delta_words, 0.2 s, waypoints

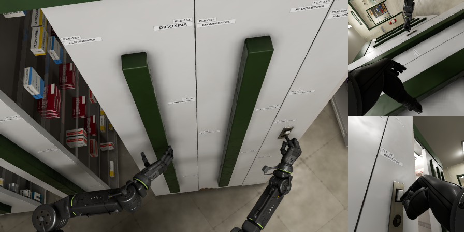R 384 1363 504, 2 24 97, 55 -81 19, 0, tips 18 37 68, 15 38 104, 5 36 63, -8 34 55, -19 33 50. L -145 1156 381, -10 29 95, -99 0 -11, 81, tips 12 12 103, 18 -88 105, 4 -89 105, -10 -89 102, -24 -88 86. Camera 2375, -6 91 41, 100 7 0

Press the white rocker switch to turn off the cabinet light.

R right 2 up 10 near 39 tipaway 0t500501500i499503501m500500500r500500501l500500500 L left 14 up 1 near 29 tipaway 0t500499501i500498500m500500500r500500500l499500500
